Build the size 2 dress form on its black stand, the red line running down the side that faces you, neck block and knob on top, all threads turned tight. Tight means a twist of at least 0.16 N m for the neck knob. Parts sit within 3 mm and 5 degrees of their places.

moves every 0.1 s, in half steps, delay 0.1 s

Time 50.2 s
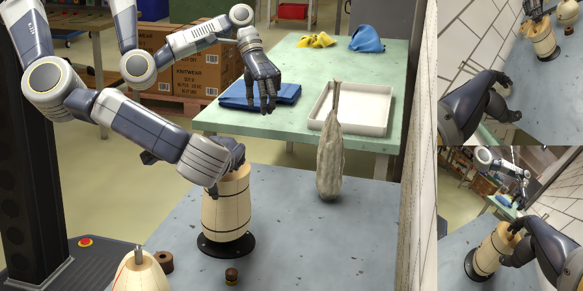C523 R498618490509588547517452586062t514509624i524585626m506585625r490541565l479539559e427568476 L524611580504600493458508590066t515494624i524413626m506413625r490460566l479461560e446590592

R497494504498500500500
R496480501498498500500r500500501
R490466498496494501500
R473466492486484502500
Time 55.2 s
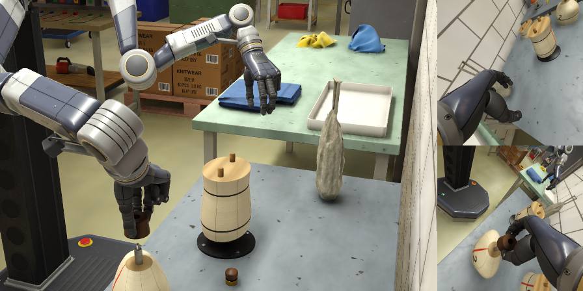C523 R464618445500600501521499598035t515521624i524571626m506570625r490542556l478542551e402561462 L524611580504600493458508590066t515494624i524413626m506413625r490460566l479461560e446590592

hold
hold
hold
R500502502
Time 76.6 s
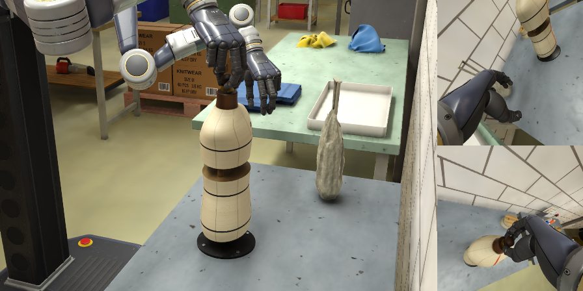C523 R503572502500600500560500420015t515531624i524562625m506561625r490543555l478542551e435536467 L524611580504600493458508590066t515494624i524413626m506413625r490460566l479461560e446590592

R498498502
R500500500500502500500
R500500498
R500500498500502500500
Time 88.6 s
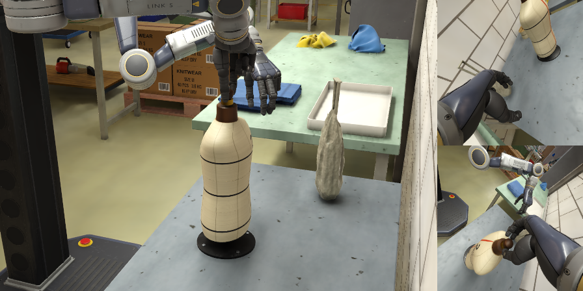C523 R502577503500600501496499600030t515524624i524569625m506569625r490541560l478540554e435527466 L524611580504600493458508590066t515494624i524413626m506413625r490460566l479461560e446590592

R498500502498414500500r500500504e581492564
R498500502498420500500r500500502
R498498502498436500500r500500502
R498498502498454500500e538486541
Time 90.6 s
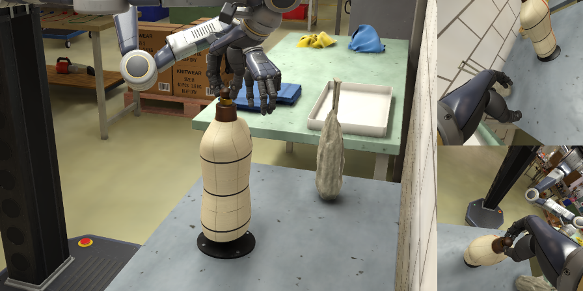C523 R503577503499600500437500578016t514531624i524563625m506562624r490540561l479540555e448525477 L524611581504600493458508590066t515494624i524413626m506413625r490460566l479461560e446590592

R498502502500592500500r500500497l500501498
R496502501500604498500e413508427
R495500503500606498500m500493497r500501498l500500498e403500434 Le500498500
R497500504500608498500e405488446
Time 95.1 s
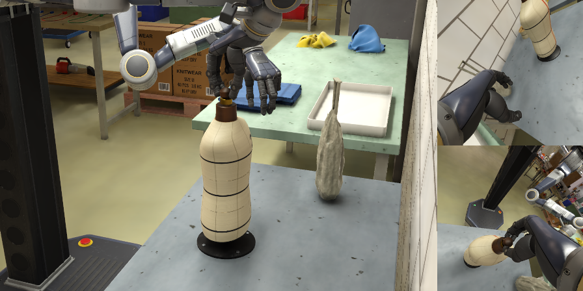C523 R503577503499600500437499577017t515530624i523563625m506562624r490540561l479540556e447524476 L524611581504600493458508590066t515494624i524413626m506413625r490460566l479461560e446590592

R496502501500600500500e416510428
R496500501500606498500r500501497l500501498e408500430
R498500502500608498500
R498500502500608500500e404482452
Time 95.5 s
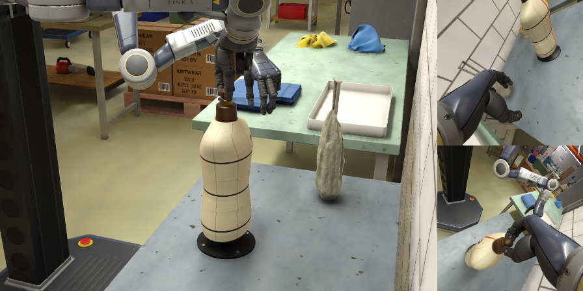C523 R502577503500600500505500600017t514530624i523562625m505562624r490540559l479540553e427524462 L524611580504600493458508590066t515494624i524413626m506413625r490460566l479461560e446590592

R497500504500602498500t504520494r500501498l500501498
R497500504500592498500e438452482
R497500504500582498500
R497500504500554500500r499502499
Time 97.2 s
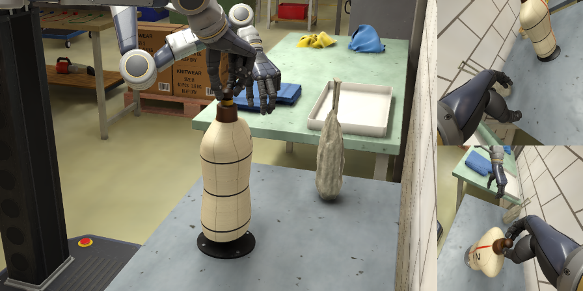C523 R502577503501600500556499583025t514526624i523566625m505566624r490543556l478541551e418522458 L524611580504600493458508590066t515494624i524413626m506413625r490460566l479461560e447591592

R500498502500414500500t501499500i500501500m500501500r500498504l500500503
R498500502498414500500i500501500m501501500r500499503l500499503
R497500504498414500500m501501501r500499507l501498506e585510550
R499498504498414500500m501501501l501499503
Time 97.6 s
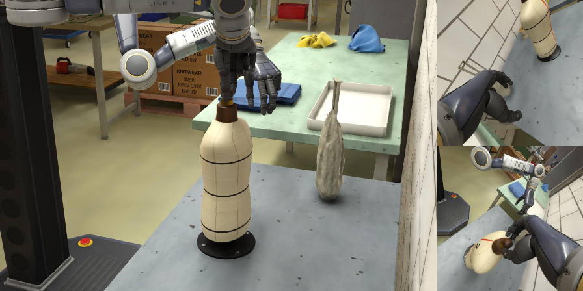C523 R503577503500600500495500600028t515525624i523568625m506568625r490541559l478541554e435526466 L524611580504600493458508590066t515494624i524413626m506413625r490460566l479461560e446590592

R498498502498416500500i500501500r500500504l500500503e577492563 Le502500500
R498498502498420502500r500500502l500500502
R498496502498436500500r500500502
R498498502500454500500
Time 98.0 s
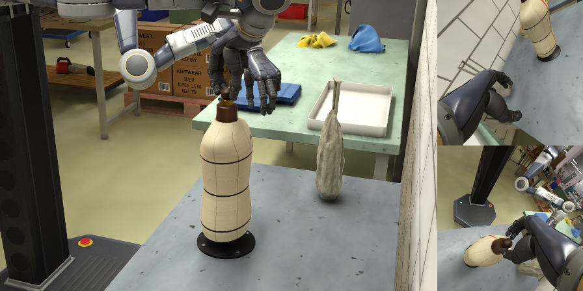C523 R503577503500600500439500579029t515525624i523569625m507569626r490541564l478540558e448524478 L524611580504600493458508590066t515494624i524413626m506413625r490460566l479461560e446590592

R496500499500476500500
Rr500499501l501500501
R498500500498500500500
Rl501499501
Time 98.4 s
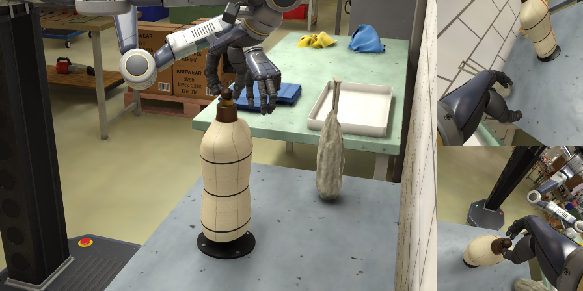C523 R502577503500600500427500569029t515525624i523569625m507569626r490540566l478540559e450524480 L524611580504600493458508590066t515494624i524413626m506413625r490460566l479461560e446590592

Rt500504500i500496500m500495500
Rt500505500
R498498502i500496500m500494500
Rt500499500i500495500m500495500
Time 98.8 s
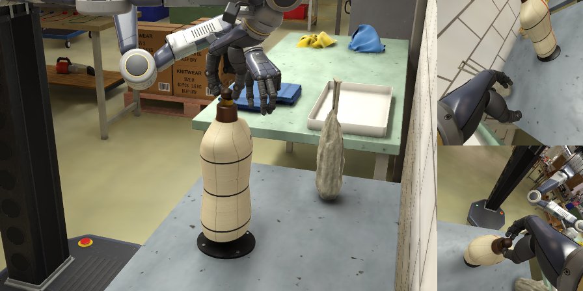C523 R503577503500600500428500569023t515527624i523566625m507564626r490540566l479539560e450524480 L524611581504600493458508590066t515494624i524413626m506413625r490460566l479461560e446590592

hold
Rt500501500i500498500m500499499
Rt501509498i500498499m499496498r500500499l500500499
Rt502516496i499495498m499493497r500500497l500500497
R498500502500502500500t502520494i499492497m499491496l501500497
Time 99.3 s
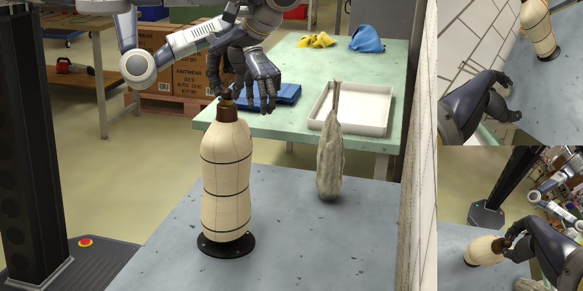C523 R503577503500600500428500569019t515528624i524563625m506562625r490540566l479539559e450524480 L524611581504600493458508590066t515494624i524413626m506413625r490460566l479461560e446590592

R498500502500516500500r500500497e491496492
R498500502500536500500i499491497m500491496r500500497l501501497
R496502501500566500500t502519494
R496502501500592500500r500500497e430512434
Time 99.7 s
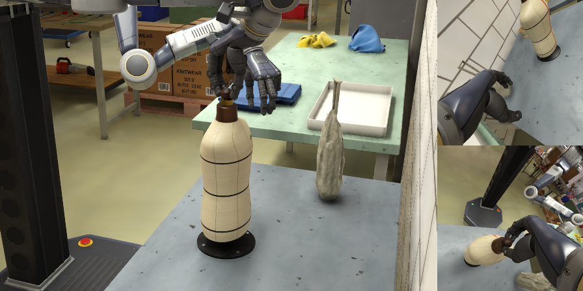C523 R503577503500600500437500578017t515529624i524562625m506560625r490540563l479539556e448524478 L524611581504600493458508590066t515494624i524413626m506413625r490460566l479461560e446590592

R496500501500604500500t502520493i498491497r500500497l500500498
R496500501502606498500l500500498e405500436 Le500500500
R498500502502608498500m500491496r500501497l500500498
R498500502500608500500e411474459
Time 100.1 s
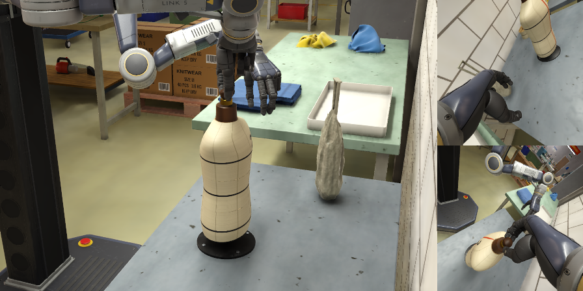C523 R503577503500600500515500599016t514530624i524562625m506560625r490540559l479540553e425525460 L524611580504600493458508590066t515494624i524413626m506413625r490460566l479461560e446589592

R497500504500604498500t502520494l500501499
R495500503500596498500e437436486
R495500503502566498500r500501499l500501499
hold
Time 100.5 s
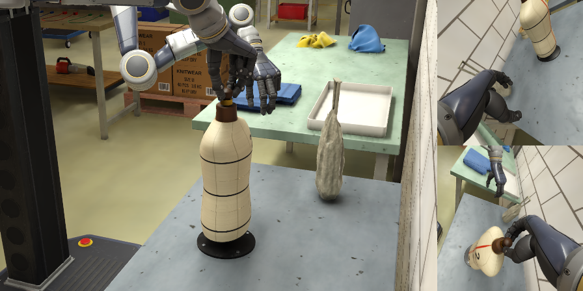C523 R502577503500600500577500563017t514530624i524562625m506560625r490541557l478541552e412513457 L524610580504600493458508590066t515494624i524413626m506413625r490460566l479461560e446590592

R499500504500506500500
Rt503520494r499501499l500501499
hold
hold
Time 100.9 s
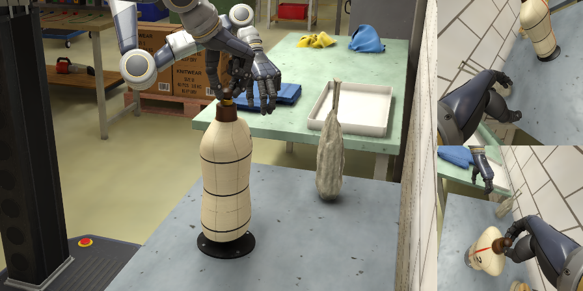C523 R503577503500600501581499558017t514530624i524562625m506560625r490542556l478542551e412513457 L524611580504600493458508590066t515494624i524413626m506413625r490460566l479461560e446590592

R497500504500498500500t502512497i499494498m500494498r500501500
R497498504500496500500t500502500i500499500m500499500r501500500
R497498504500490500500t500499500i500501500m500501500
R498498502500482500500t500498500i500503500m500503500r500499500
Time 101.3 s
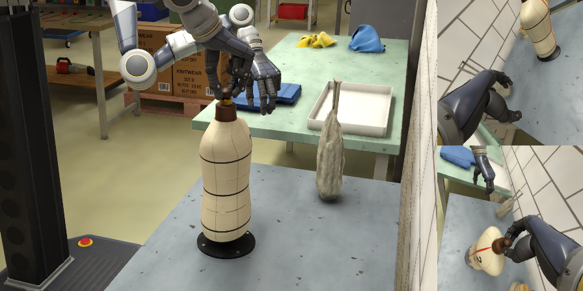C523 R502577503500600501579499561019t514528624i524563625m506561625r490542556l478542551e412514457 L524611580504600493458508590066t515494624i524413626m506413625r490460566l479461560e446590592

R498498502500462500500t500497500i500504500m500504500e520532501
R498498502500442500500t500497500i500504500
R500498502500426500500i500502500m500502499
R500500502500418500500e565538523
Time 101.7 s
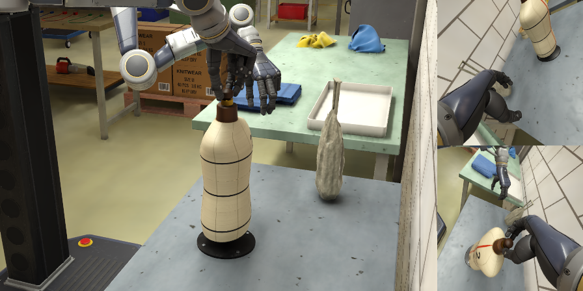C523 R502577503500600501549499587026t514525624i524567625m506565625r490541556l478542550e419523458 L524611580504600493458508590066t515494624i524413626m506413625r490460566l479461560e446590592

R499500504498414500500m500501500r500500501l500499501 Le502496498
R497500504498412500500t501500500i500501501m500503501r500499504l500500503e582508544
R498498502500412500500l500499503
R500496500500414500500i500501500r500499506l501498506e580496558
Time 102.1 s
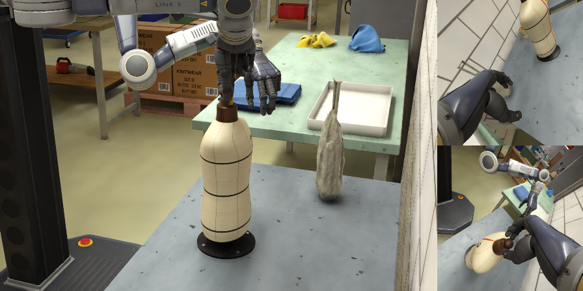C523 R502577503500600501494499600028t514524624i524568625m506567625r490541558l478541552e431526463 L524611580504600493458508590066t515494624i524413626m506413625r490460566l479461560e446590592

R498498502498416500500i500501500
R497500504498422500500r500499503l500500503
R497500504498438502500r500500502l500500502
R498498502498454500500r500500502l500500502e538484541
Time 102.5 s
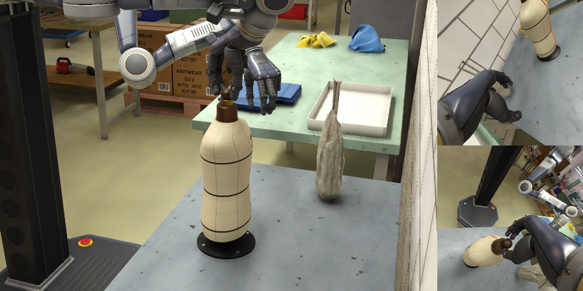C523 R502577503499600500435499576029t514524624i524569626m506569625r490539563l478540557e448525478 L524611581504600493458508590066t515494624i524413626m506413625r490460566l479461560e446589592

R498498500498474500500
Rr500500502
R498498500500500500500
hold
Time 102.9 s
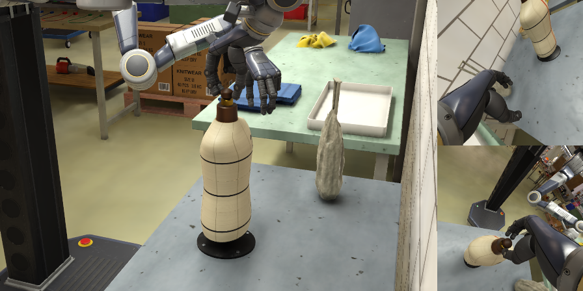C523 R503577503499600500427500568029t514524624i524569626m506569625r490540566l478539559e451523481 L524611581504600493458508590066t515494624i524413626m506413625r490460566l479461560e446590592

Rt501504500i500495500m500495500
Rt501505500i500494500
Ri500494500m500495500
Rt501500500
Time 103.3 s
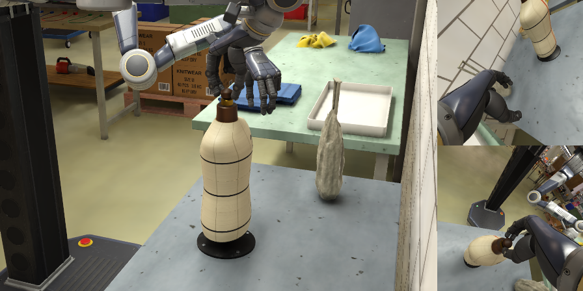C523 R503577503499600500427499569021t515527624i524564626m506564625r490540566l478539559e451523481 L524611580504600493458508590066t515494624i524413626m506413625r490460566l479461560e446590592

Rt501506499i499497499m500498499r500501499
Rt501514496i499494497m500495497r500500497l501500498
Rt502522493i498491497m499491496
Rr500500497l501501497
R495498503500502500500i498490497m500491497r500500497
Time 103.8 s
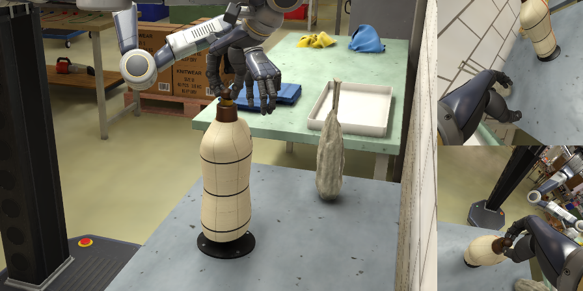C523 R503577503499600500427499569017t515530624i524563625m506562624r490540563l479540557e451523481 L524611580504600493458508590066t515494624i524413626m506413625r490460566l479461560e446590592

R495500503500516500500i498489497r500500497l500500498
R498502502500536500500m500492497r500500497l500500498
R498502500500566500500t501513496i499493498m500495498r500500497l500500498
R498502502500592498500t501515496i499493498l500501498e426510431
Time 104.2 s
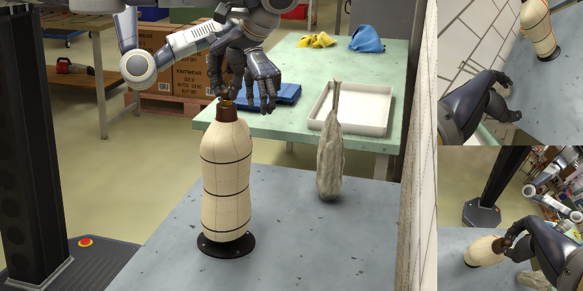C523 R503577503499600500449500586017t515529624i523562625m506561624r490540560l479540554e445525475 L524611581504600493458508590066t515494624i524413626m506413625r490460566l479461560e446590592

R496502501500604498500t501517495i499492497m500494497r500501497l500501498e409504426
R496502501500608500500t502520494i499491497m499493497l500501498e401500433
R498500502500608500500t503521493m499492497l500501498e403490446 Le507504497
R498500502500606498500r499501499
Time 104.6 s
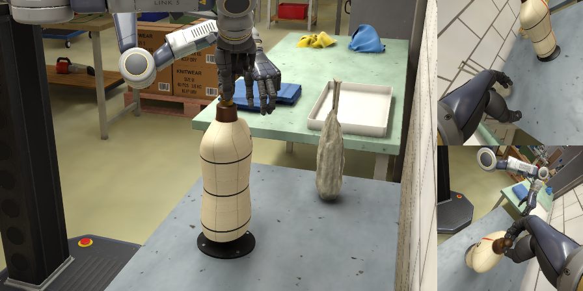C523 R503577503499600500525501597017t513529624i524561625m506561624r490541557l478541552e425523461 L524611580504600493458508590066t515494624i524413626m506413625r490460566l479461560e446589592

R497500504502598498500e425460474
R497500504502588498500
R495500503500578498500t505520494i498491497r500502499e462450496
R497500506500550498500
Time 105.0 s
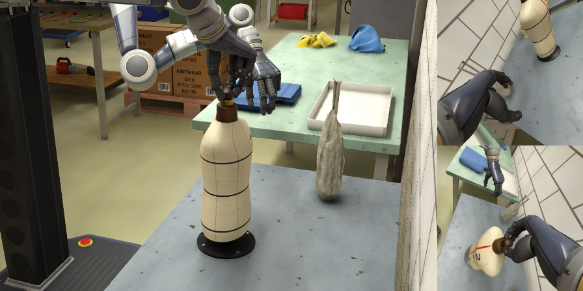C523 R502577503500600500579499561017t513530624i524561625m506562625r490542556l478542551e412514457 L524611580504600493458508590066t515494624i524413626m506413625r490460566l479461560e447590592

R497500504
Rt504517495i498492497m500493497
Rt504518494i498491497m500492497
Rt504519494i498490497
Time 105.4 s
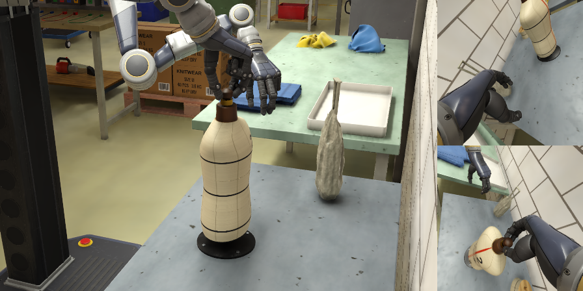C523 R502577503501600501584499554017t514530624i524562625m506562624r490543556l478542551e411512457 L524611580504600493458508590066t515494624i524413626m506413625r490460566l479461560e447590592

hold
Rt503518495i498491497
Rt501508498i499496499m500496499
R499498504t500499500i500501500m500501500
R499498504500492500500t500498500i500502500m500502500
R499498504500484500500t500497500i500503500m500503500
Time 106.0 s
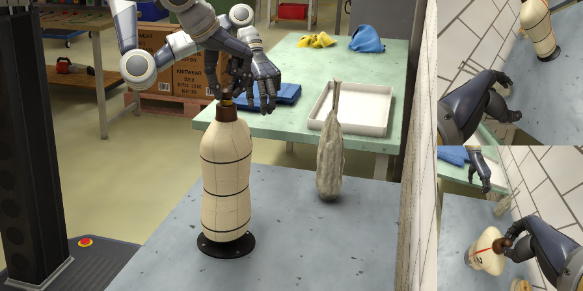C523 R502577503501600501583499556020t514528624i524563625m506563625r490543556l478542551e411513457 L524611580504600493458508590066t515494624i524413626m506413625r490460566l479461560e446590592

R500498502500468500500t500497500i500504500m500504500
R500498502500448500500
R500498500500430500500e545552509
R500498500500418500500i500502500m500502500r500498504l501498502
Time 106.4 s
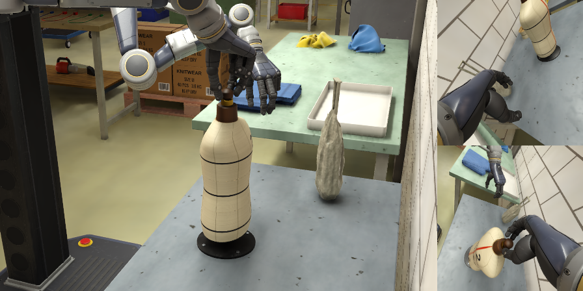C523 R502577503500600501557499582027t514525624i524567625m506567625r490543556l478542551e416523457 L524611580504600493458508590066t515494624i524413626m506413625r490460566l479461560e446590592

R500498502500410500500t501500500r500499504l500499503e576530531
R497500504500408500500r500498507l501498506
R497498504500408500500m501501500e591506551
R498500502500408500500r500500504l500499502
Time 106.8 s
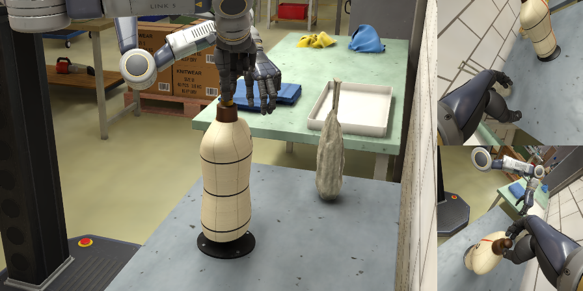C523 R502577503499600502493498600028t515525624i524569625m506568625r490541562l479540556e433527465 L524611580504600493458508590066t515494624i524413626m506413625r490460566l479461560e446590592

R500498502498412500500r500500502l500500502e583490564
R498498502498418500500r500500502
R498496502498432500500
R498498502498448500500l500500501e541482545 Le502502498
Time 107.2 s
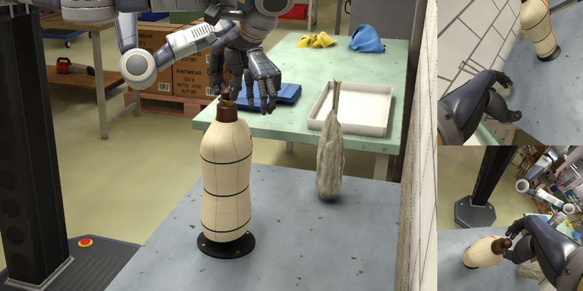C523 R503577503499600502438498578029t515525624i524569625m507569625r490541565l478540558e448526477 L524611581504600493458508590066t515494624i524413626m506413625r490460566l479461560e446590592

R498498500498470500500r500500501
R498498500498488500500
Rl501500501
hold
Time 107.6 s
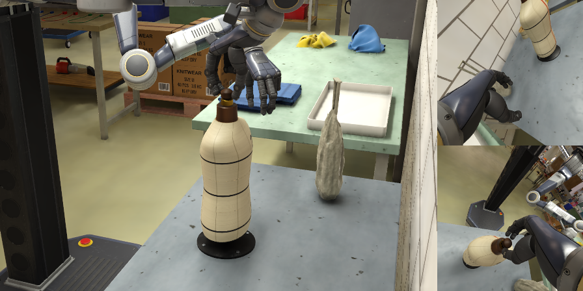C523 R503577503499600501428498569029t515525624i524569625m507569625r490541566l479539559e451524481 L524611580504600493458508590066t515494624i524413626m506413625r490460566l479461560e446590592

Ri500498500m500499500
Rt500504500i500495500m500496500
hold
Rt500504500i500495500m500496500
Rt500499500i500495500m500496500
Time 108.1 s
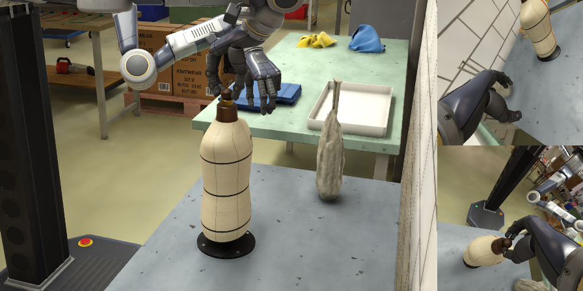C523 R503577503499600501428499569023t515527624i524564625m507565625r490541566l479539560e451524481 L524611580504600493458508590066t515494624i524413626m506413625r490460566l479461560e446590592

Rm500496500
Rt500503500i499499500m499500500
Rt501511498i499496498m499498499r500500498l500500498
Rt501513497i499495498m500498498r500500497
R498500502500512500500i499494498m500496499l501500497e495496495
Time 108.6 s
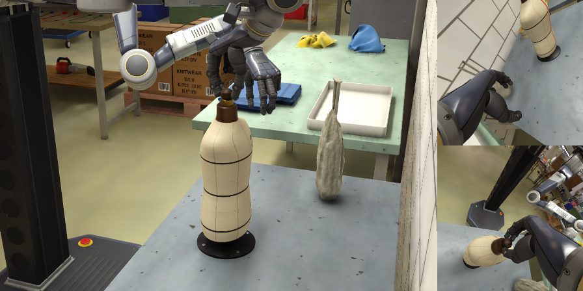C523 R503577503499600501428499569019t515528624i524562625m506562625r490541565l479539559e451524481 L524611580504600493458508590066t515494624i524413626m506413625r490460566l479461560e446590592

R495502503500528500500t501511497i499492498m500496499r500500497
R496502501500556500500t501513497i499491498m500495499r500500497l501500498
R496502501500586500500t502516496i498491497m500494498l500500498e435506437
R496502501500602500500t503518495i498490497r500500497l500500498 Le504500499
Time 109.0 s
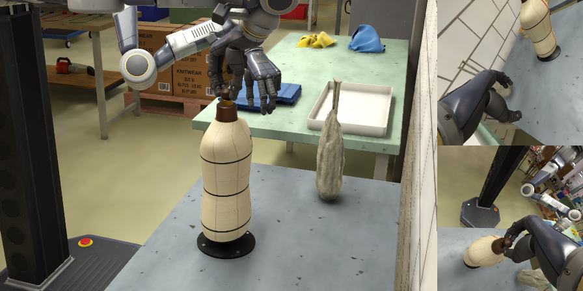C523 R503577503499600501452499588018t514528624i524561625m506561624r490541561l479539556e442524472 L524611581504600493458509590066t515494624i524413626m506413625r490460566l479461560e446590592

R496502501500608500500t504521494m499493497l500500498
R498500502500608498500t504522493i498490497r500501497l500501498
R498500502500608498500l500501498e406480454
R498500502500600500500i498489496m500493497r500501498l500501498
